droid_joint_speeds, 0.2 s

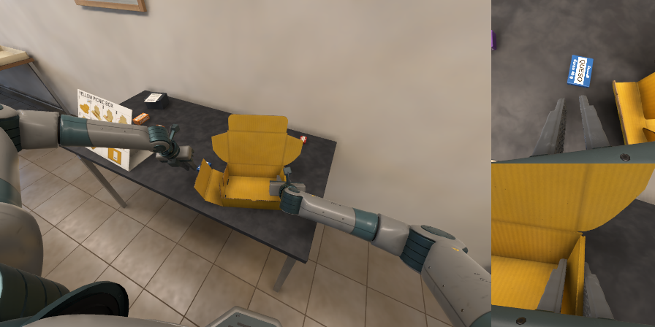R joints 52 19 -88 95 -2 -66 82, 707 8 39, 81 16 -56, 19 -98 0, 21. L joints 90 62 -120 104 62 -43 69, 630 410 81, 40 -6 -92, 17 -98 14, 21. Torso joints 766. Base. Head 15 46. Camera 128 22 713, 67 18 -72, 26 -97 0

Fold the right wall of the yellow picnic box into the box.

[0.00, 0.00, 0.00, 0.00, -0.01, -0.01, 0.00, 0.91, 0.00, 0.00, 0.00, -0.01, 0.00, 0.01, -0.01, 0.83, 0.000, 0.000, 0.000, 0.00, 0.00, 0.00]
